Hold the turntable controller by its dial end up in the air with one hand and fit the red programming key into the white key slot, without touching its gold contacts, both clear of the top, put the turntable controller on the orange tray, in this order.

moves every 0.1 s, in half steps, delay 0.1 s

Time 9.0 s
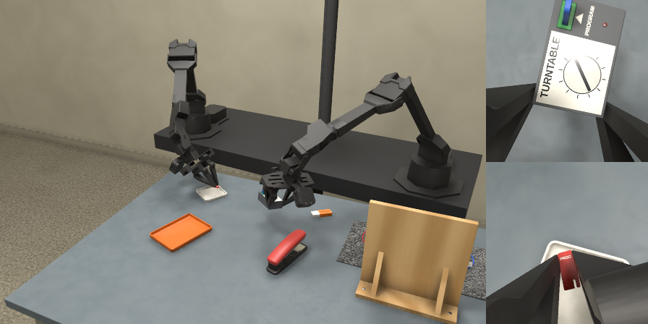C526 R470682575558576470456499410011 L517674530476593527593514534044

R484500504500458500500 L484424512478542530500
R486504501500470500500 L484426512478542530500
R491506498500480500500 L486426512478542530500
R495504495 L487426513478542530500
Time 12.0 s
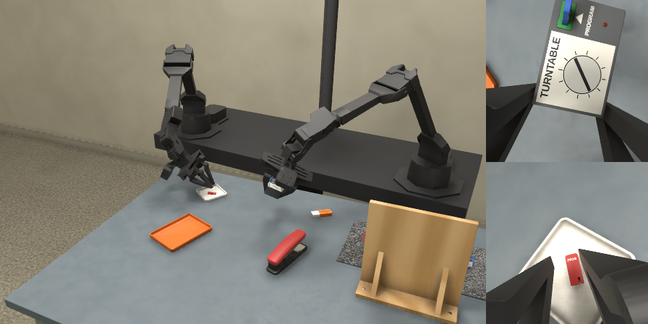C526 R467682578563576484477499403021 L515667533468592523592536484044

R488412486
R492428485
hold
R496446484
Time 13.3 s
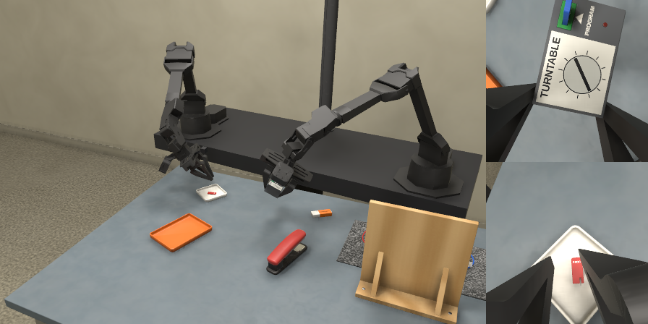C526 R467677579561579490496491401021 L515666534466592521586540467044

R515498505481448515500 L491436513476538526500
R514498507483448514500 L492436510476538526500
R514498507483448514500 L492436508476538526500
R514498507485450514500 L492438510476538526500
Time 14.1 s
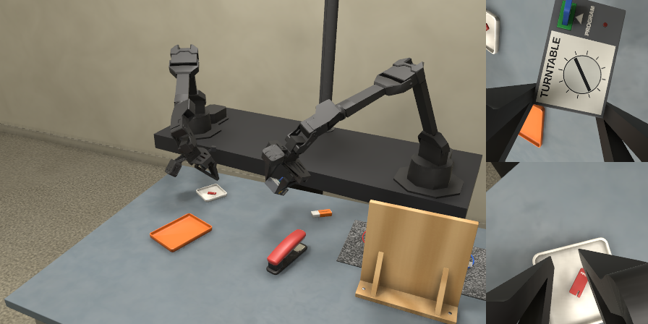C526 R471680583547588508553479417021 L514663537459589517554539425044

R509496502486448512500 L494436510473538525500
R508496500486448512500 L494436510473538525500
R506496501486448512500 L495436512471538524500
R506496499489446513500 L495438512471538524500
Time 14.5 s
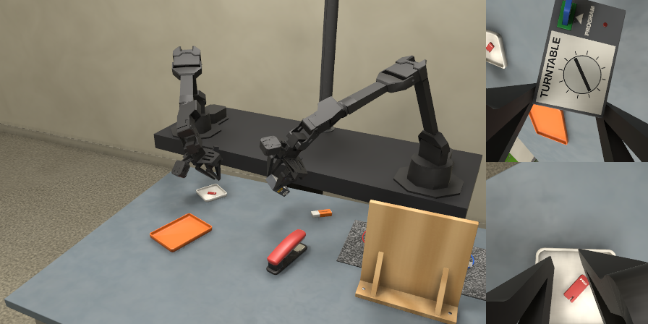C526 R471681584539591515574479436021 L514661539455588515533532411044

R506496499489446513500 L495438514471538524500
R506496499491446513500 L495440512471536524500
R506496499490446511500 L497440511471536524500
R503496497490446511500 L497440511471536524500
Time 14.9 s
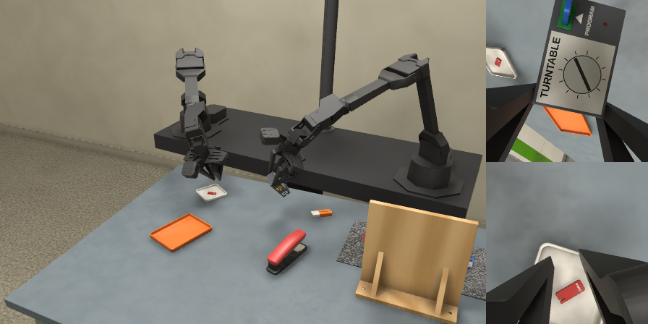C526 R472682585527594520590482461021 L514659540452587513512521403044

R501496498492446510500 L497440511471536524500
R501496496493446512500 L497440511471536524500
R501494496493446512500 L497440511471536524500
R501494494495446512500 L498440511468536522500
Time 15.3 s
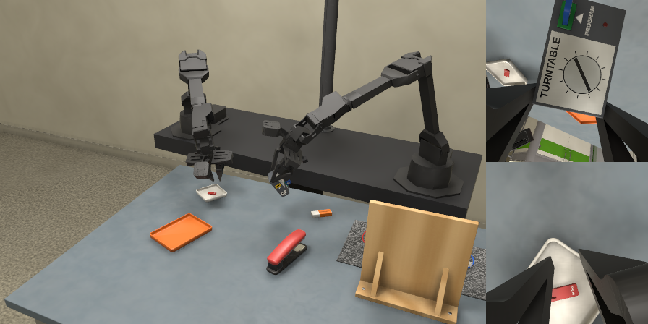C526 R471683585516596524599487489021 L514658542449585511491508401044

R500492492495446512500 L499440513468536522500
R500492492497448511500 L501440512468534522500
R502492489497448511500 L500440510468534522500
R502490489499448513500 L500442510468534522500
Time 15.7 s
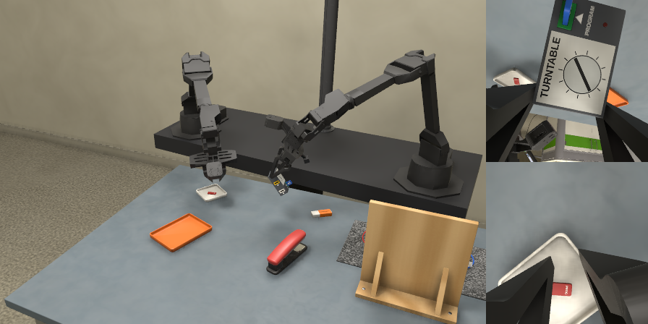C526 R471683585504597525599492514021 L515656543446583509474494404044

R503490489499446513500 L500442510468534520500
R503490487499446513500 L501442512468534520500
R503490485499446513500 L501442512466534521500
R501488485501448514500 L500442510466534521500
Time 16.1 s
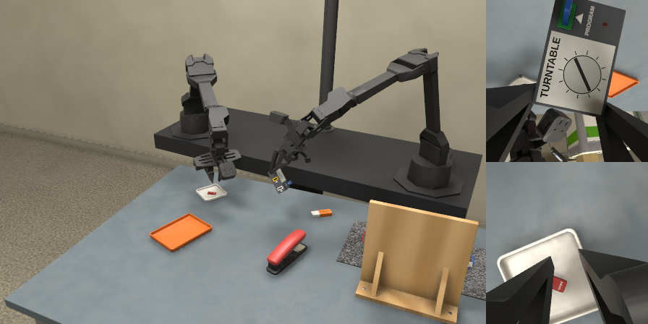C526 R471684584489596525589498545021 L515654544442581507455475414044

R501486485501448514500 L502442510466534521500
R503486485503448514500 L502444510466534521500
R502484483503448514500 L502444510466534521500
R504484483506448515500 L502444510465532519500
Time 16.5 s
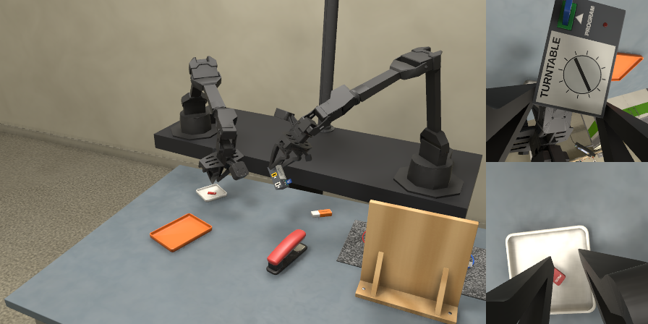C526 R470683583476594523574502568021 L516653546439579505442459430044

R504482483506448517503 L502444510465532519500
R506480480506450517500 L504444509465532519500
R506480480506450517504 L506444509463532519500
R507478480508450517500 L506444509463532519500
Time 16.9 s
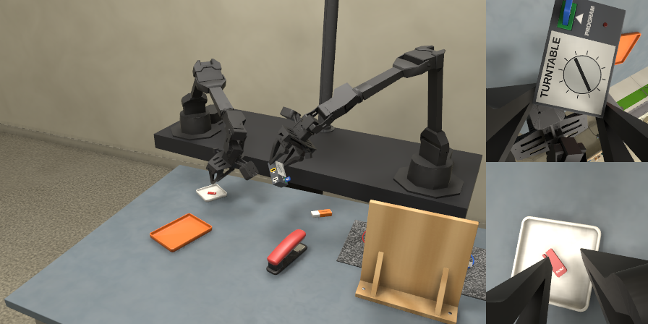C526 R470682581462591519552504585028 L517651547436577503433446450044

R507478480509450519500 L506446509463530519500
R510476481509452519500 L504446509465530517500
R510476481509456519500 L504448509467528516500
R510476483508464515500 L504450509473524515500
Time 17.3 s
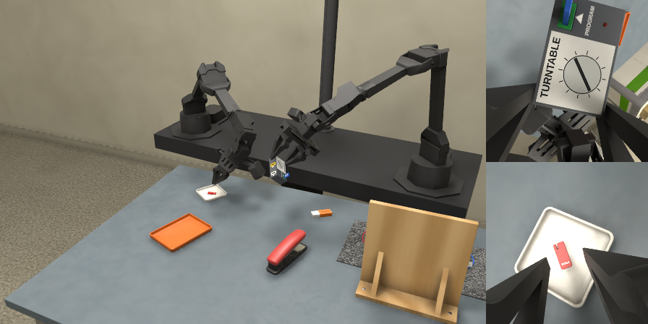C526 R471681579450585513528502596028 L518649548433574501428436472044

R509478486505472511503 L502452508479518513500
L501454506487510513500
R504484491499492504500
hold
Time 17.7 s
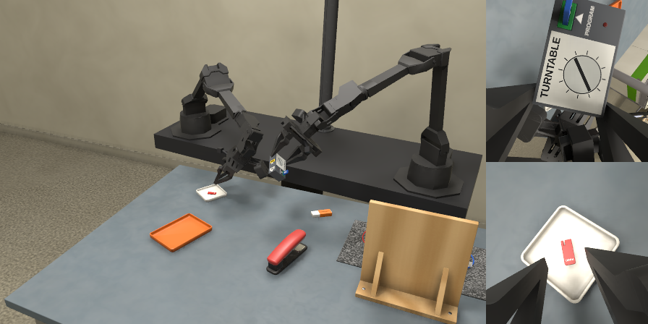C526 R472680578444582510516499599031 L518649548432573501428433483044

hold
L499456502496500509500
hold
hold
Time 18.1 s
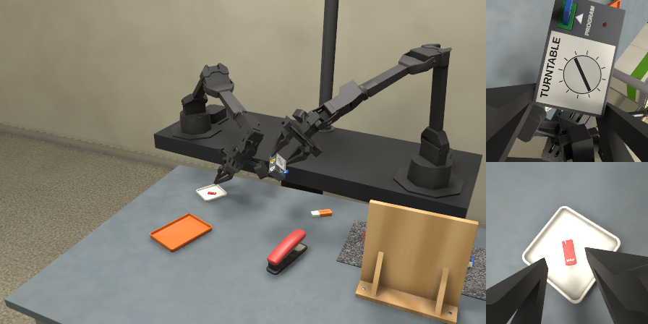C526 R472680577444582510516499599031 L518649548432573500428433483044

R501494496497500503500
R497502497497504505500
R491516496498506509500
R486528495500508510500
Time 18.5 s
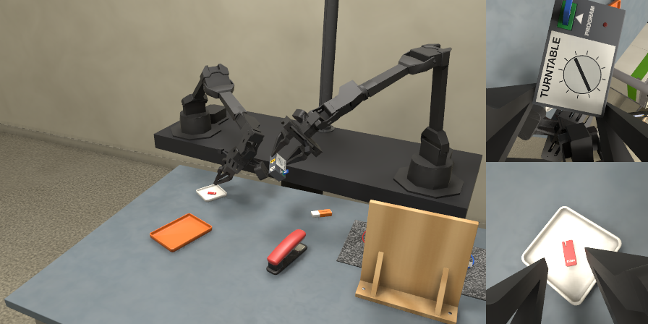C526 R471681578442581511518499598031 L518649548432573500428433483044

R488532493500508508500
R492530492
R494520491497504503500
R496512493
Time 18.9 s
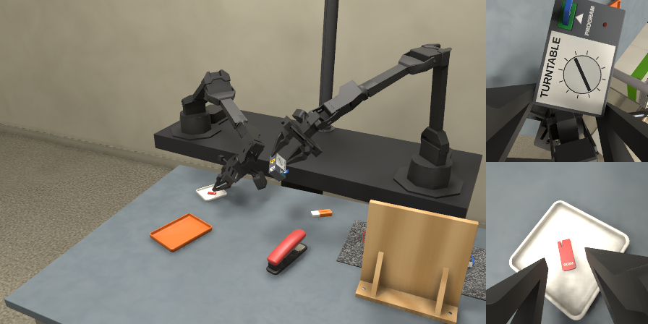C526 R470688578439578514521498598031 L518649548432573500428433483044

hold
hold
hold
hold
R499496494498500500490
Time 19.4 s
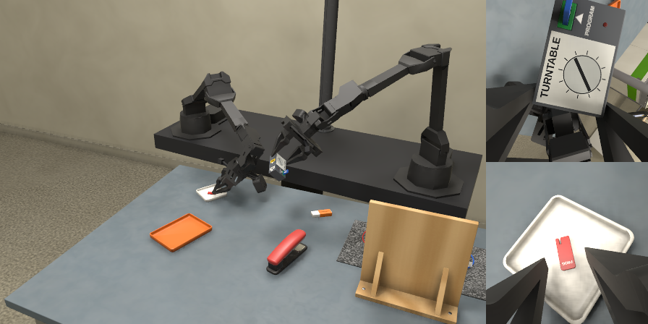C526 R470689578439578514521499598031 L518649548432573500428433483044

R498500492
R498502492
R498500492
R500498490
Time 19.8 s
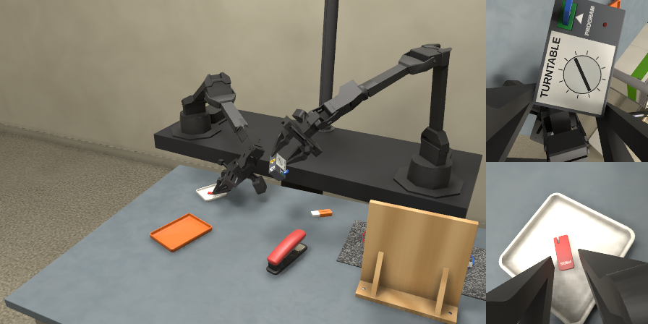C526 R469691578439578515521498598021 L518649549432573500428433483044

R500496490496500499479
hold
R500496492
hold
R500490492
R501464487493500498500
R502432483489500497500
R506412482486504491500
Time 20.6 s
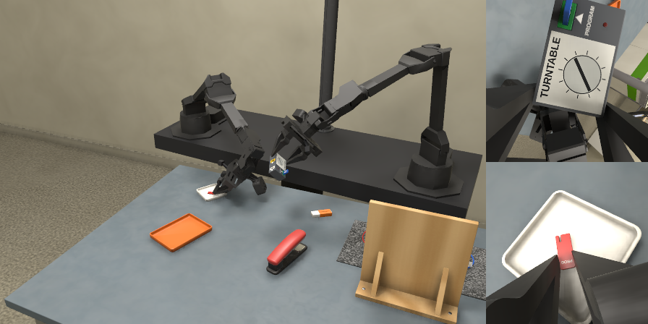C526 R469691578439578514521498598011 L518649549432573500428433483044

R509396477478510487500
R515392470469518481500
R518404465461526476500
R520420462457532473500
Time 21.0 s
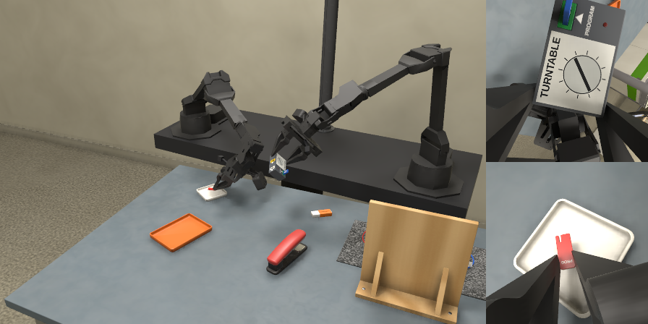C526 R470685577443581514526502597011 L518649549432573500428433483044

R521430458456534470500
R523432458456534470500
R523430458456534470500
R525426457456536470500
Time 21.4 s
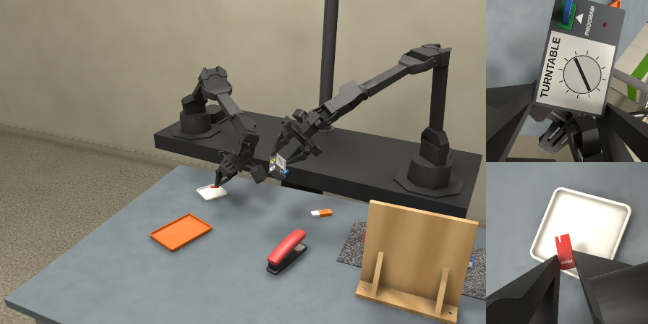C526 R473682574453588509541513590011 L518649549432573500428433483044

R524424455457536467500
R523422458459538467500
R523420458461538466500
R521416458461538468500
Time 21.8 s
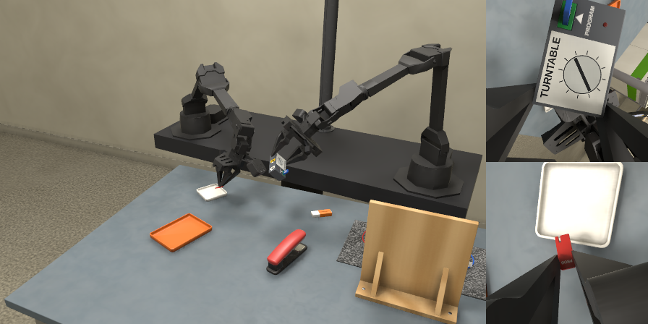C526 R477679568469595500563520575011 L518649549432573500428433483044

R521414458461538468500
R521410458463538466500
R521408458463538466500
R519404460465538465500
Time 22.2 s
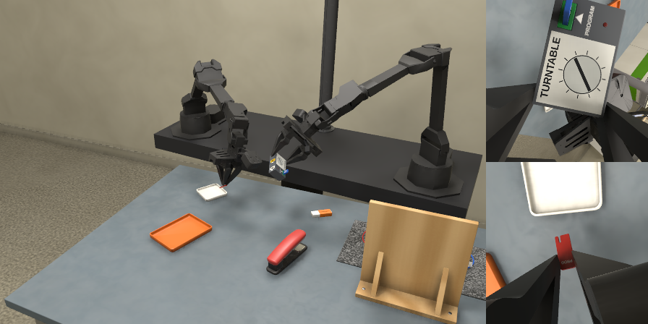C526 R479675564481598493578520560011 L518649549432573500428433483044

R517402461467540465500
R516398463467540465500
R516396463468540462500
R516394463468540462500
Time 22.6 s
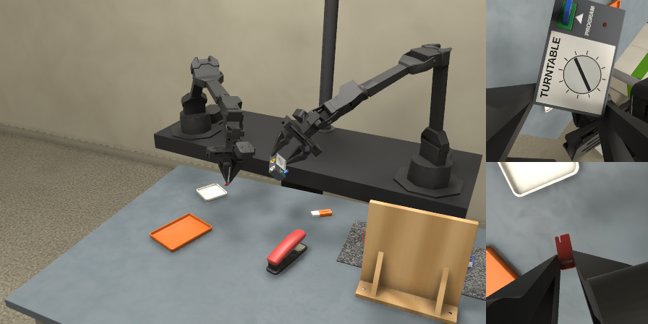C526 R483669559495598482592511537011 L518649549432573500428433483044

R514392464468538462500
R512390466470538462500
R512386466470538462500
R510384467472538461500
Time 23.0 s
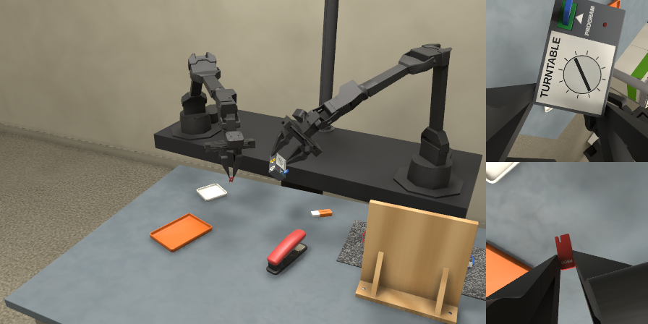C526 R485662554508596472599497516011 L518649549432573500428433483044

R510382467472540461500
R507380470474538459500 L498458500
R507378470474538459500 L494462501
R506374472474538459500 L483476508499500504500
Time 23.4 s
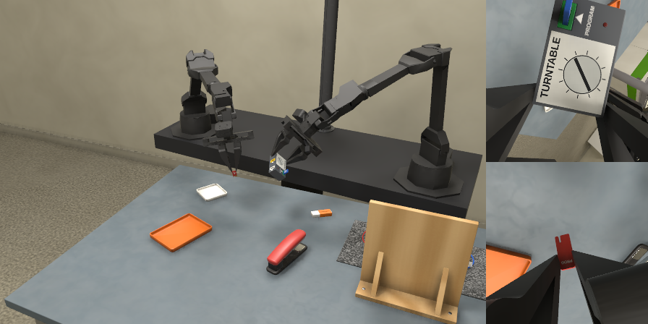C526 R487654550518591462598479496011 L518649549432573500428433483044

R504372472476538459500 L467492516500502502500
R502370475475536457500 L442498531500502500500
R499368478475536457500 L425506541501502498500
R497368480476534459500 L426500543
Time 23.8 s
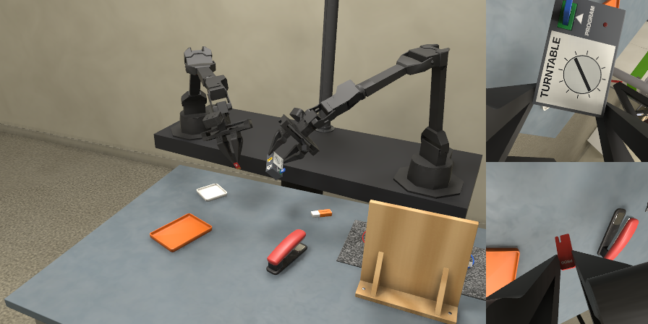C526 R488644545527583451589459479011 L514649551432574501427434483044

R499376486478532460500 L436492540
R511396493479524466500 L457488527
R518418500481518474500
R522436505 L485484506
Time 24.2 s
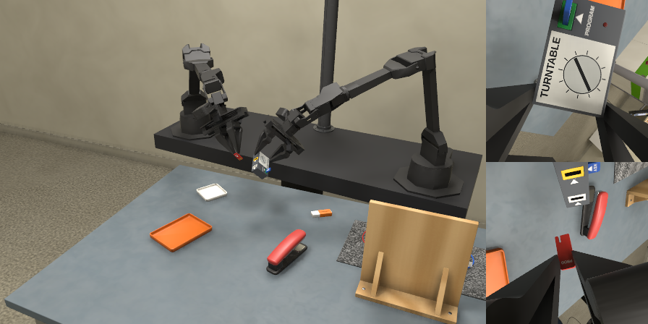C526 R489636542533575442575442468011 L506651556434575501426435483044

R523446509
R519446510
R510442508487500497500
hold
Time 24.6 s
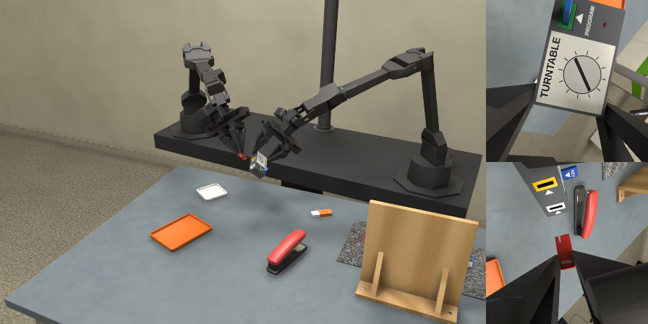C526 R492638543534573440572439466011 L505651557434575501426435483044

R501434506
R503438505489500497500 L492480502
R507460504493498498500 L494472501499500506500
R511486502495498497500 L494464499500500508500
R515498501497496497500 L494462499
R516506500
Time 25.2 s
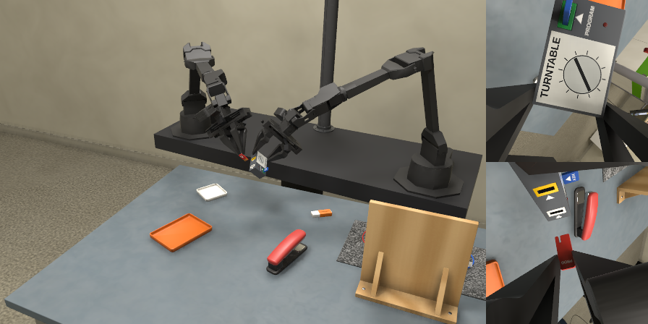C526 R492638543534573440572439467011 L505651557434575501426435483044

R518510500497498497500
R518512500
R516506500
R513502501
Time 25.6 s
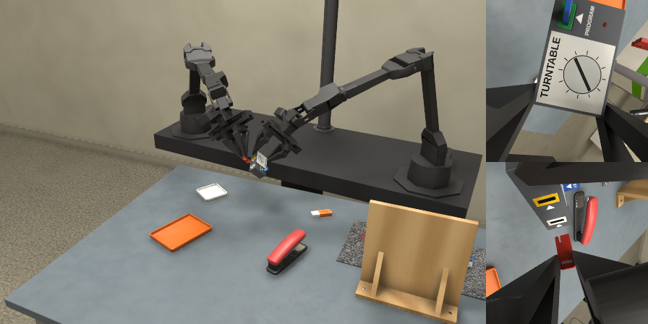C526 R494641543535572441572438468011 L505651557434575502426435483044

hold
R506496501
hold
hold
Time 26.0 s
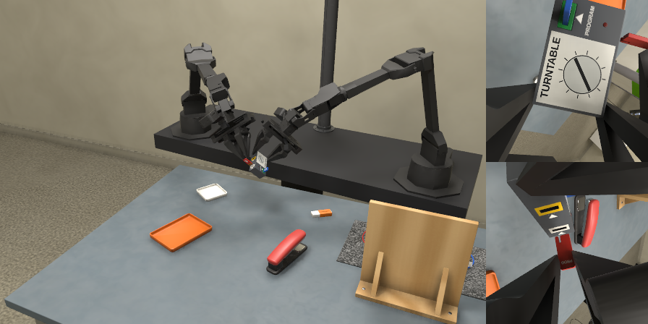C526 R495642543535572441572438468011 L505651557434575502426435483044

L491460498498500511500
R504490499 L489456497497498513500
L488456495
R502490500498500500500 L488456495497498513500
L491458496
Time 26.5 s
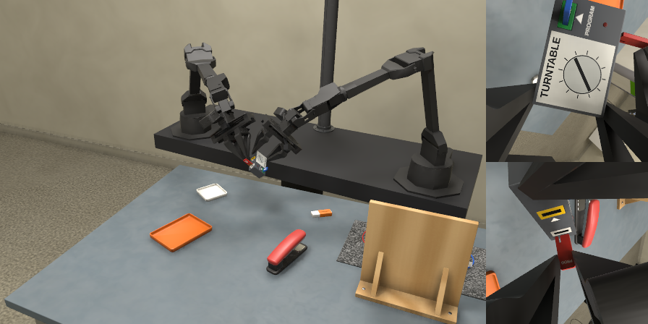C526 R495642543535572441572438468011 L505651557433574501427434483044

hold
hold
L494460499500500510500
hold
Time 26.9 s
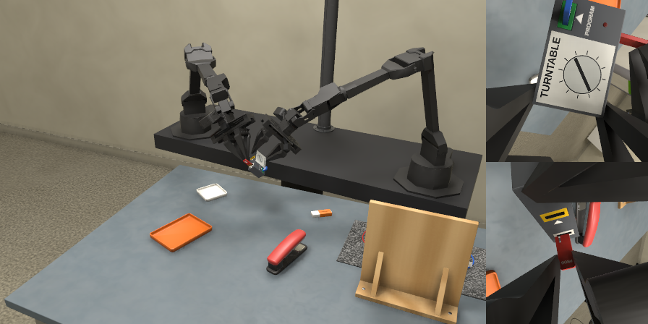C526 R495642543535572441572439467011 L505650556432574501427433483044

L494460499
L494460499500498510500
hold
hold
R504488499496498501500 L494460499502498510500
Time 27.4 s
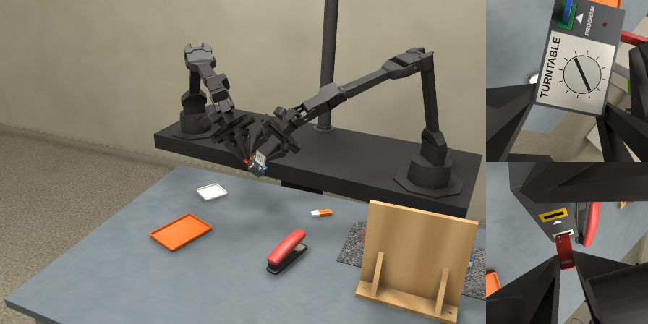C526 R495642543535572441572439467011 L504650557432573502428433482044

R506488501 L494460499504496509500
L494460499506494509500
L493460498504494509500
hold
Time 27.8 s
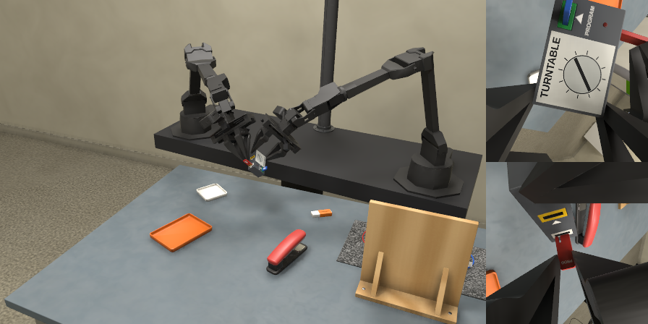C526 R495643543535573441572439468011 L504650557432573502428434478044

hold
R506488501496496501500 L495460497502498508500
hold
L495460497502496508500
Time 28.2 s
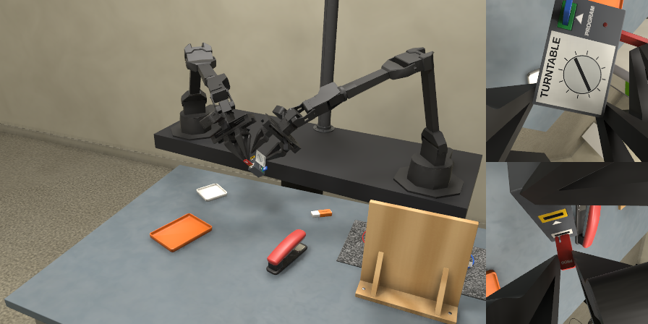C526 R495643543535573441573439469011 L504650557432573503428434477044

R508488500 L495460497502496508500
hold
hold
R506486501498500499500 L493460498496502509500
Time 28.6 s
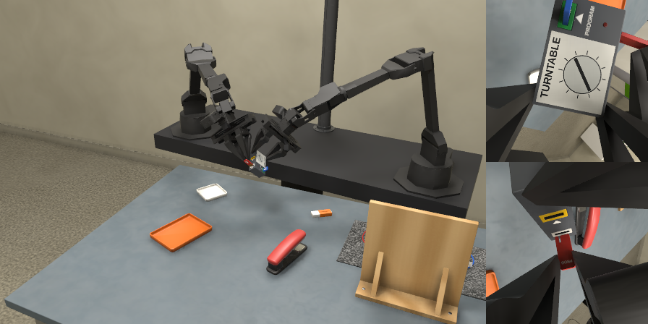C526 R496643543535573441573439469011 L505650557432573503428435475044

R504486499499502496500 L493460496492504508500
L495460495490506509500
R504486501499504496500 L495460495490508509500
hold
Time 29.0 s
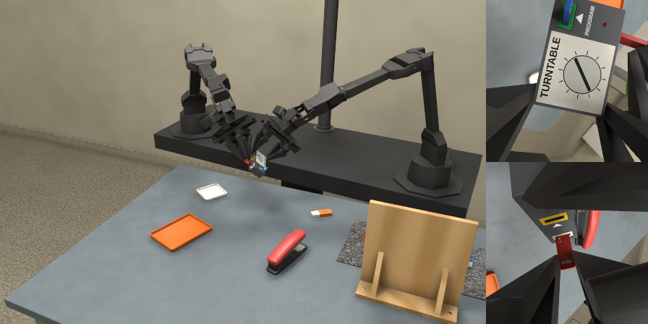C526 R496643543535573441572439468011 L505650557432574502428434479044

R506488501498500500500 L493460498492506508500
R509488502497498503500 L493460498492506510500
R509488502495496503500
hold
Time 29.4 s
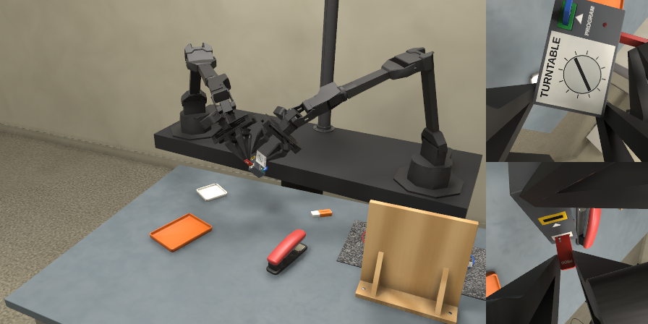C526 R496643543534573441572439467011 L505650557433574502427434482044

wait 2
R513494503498498500500 L491456496
R517500504500498498500 L489452497498500511500
R522506507 L488448495497500513500
R527510508501496498500 L486444495
R527510510
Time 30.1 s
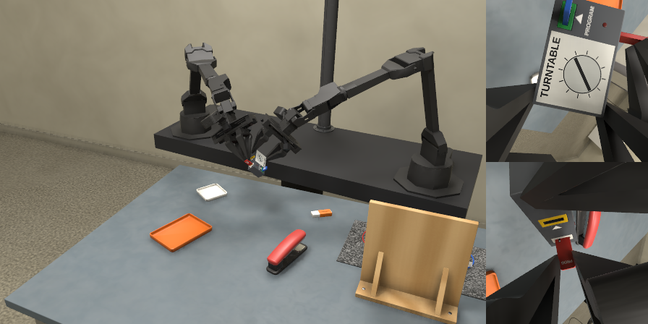C526 R496643543534573440573439468011 L505650557433574503427434482044

R525508508
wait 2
L488448495497500513500
L488446495
R527512510 L486442493497500515500
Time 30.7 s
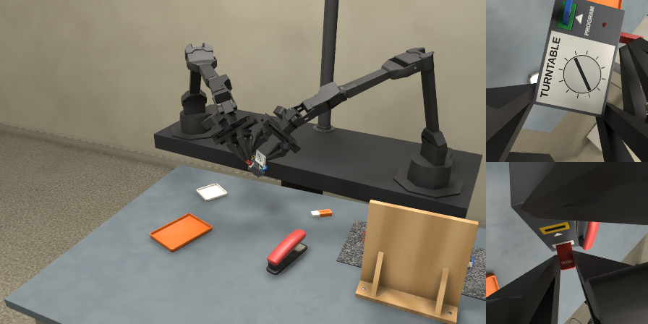C526 R497644543535573441573439468011 L504650557432574503427434481044

R534518514504496499500 L486436491495500515500
R541524517504494499500 L484430492494500518500
R543526518506494499500 L483428490
R546530522506492499500 L481424490490502519500
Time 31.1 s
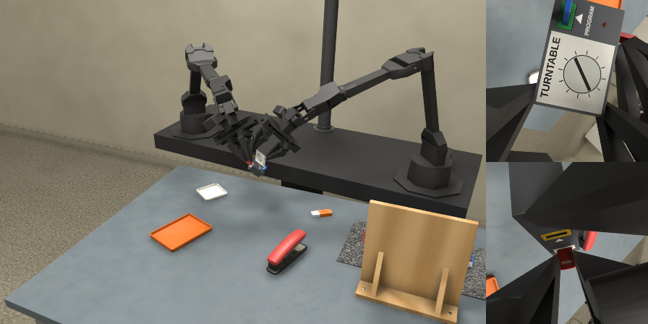C526 R497644543535572440572439468011 L504649557432573503428434479044

R551532525 L479422489
L481422488489504521500
R549524523 L481426490490504519500
R535498516502492500500 L486440491492504516500
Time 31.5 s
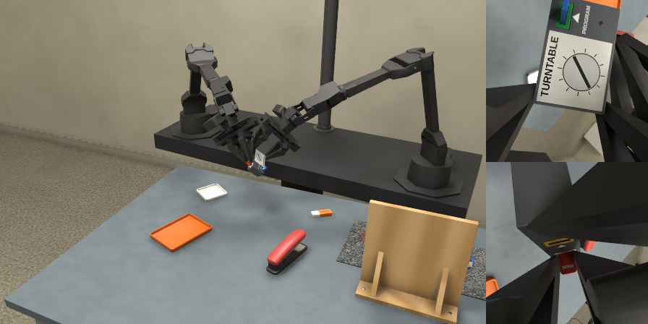C526 R497645543535572440572439468011 L504649557432573503428434479045

R520470507498496499500 L490454492493504512500
R506456501493498498500 L495466495494504510500
R495444495491500498500 L499478496495504505500
R492444494 L499480496
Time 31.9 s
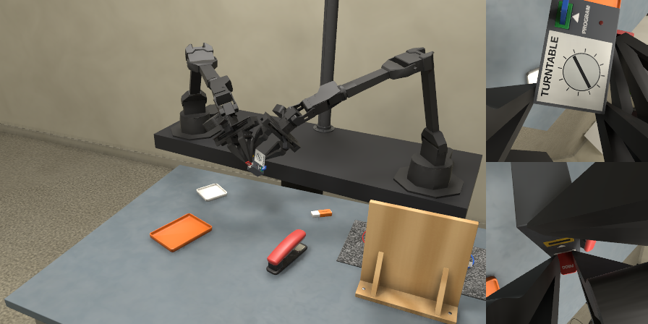C526 R497645544534573441572439467011 L504649557432573503428433481045

R494444493489500497500
R494446493 L500480498499498504500
hold
hold
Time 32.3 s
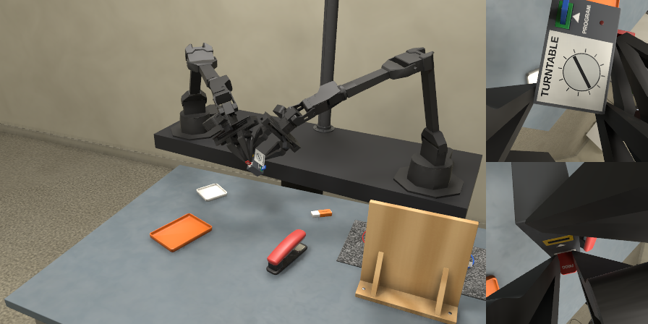C526 R497644544535573441573439468011 L504649557432573503428433482045

R497452497491500496500 L495470497499498506500
R502456500493500496510 L491460498500500510500
R502458500493500498508 L491458498
hold
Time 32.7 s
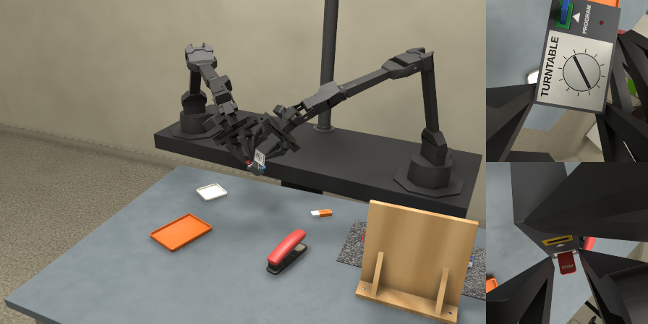C526 R497644544535573441572439468019 L504649557432573503428433482045

hold
R502454500
R498436500491498496500
R490416500488498495500
R478400501486500495500
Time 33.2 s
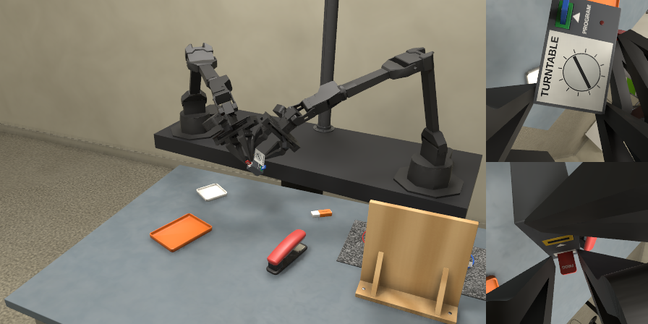C526 R497644544535573441573439468019 L504648557431573504428433481045

R466388502486500495508
R451378510
R442376522487500497509 L493464496498500507500
R434376532 L489478498497502503500
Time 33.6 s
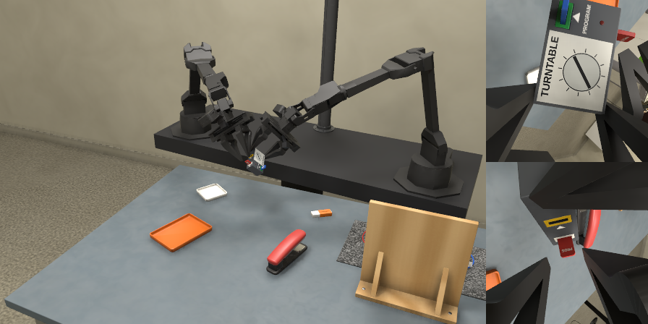C526 R492639544536573442572439468030 L504648557431573503428433482045

R430384544489502498500 L486498503495506495500
R436396542 L483520508490512484500
R449410537 L482542512485520473500
R467424526 L486550512482524467500
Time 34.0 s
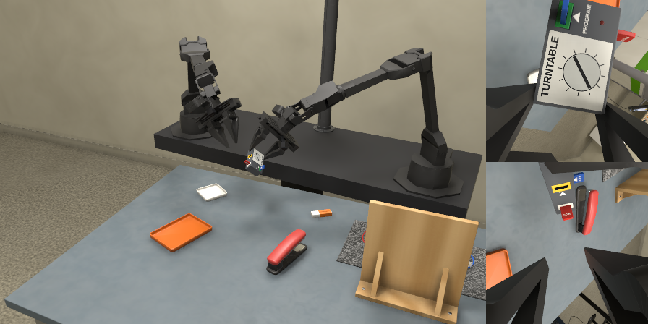C526 R483630549535573441572439468030 L503651557436576504424436486044

R482436519 L489554507479524462500
R491442514 L494554501476524460500
L499554496474522459500
L502554493474520459500
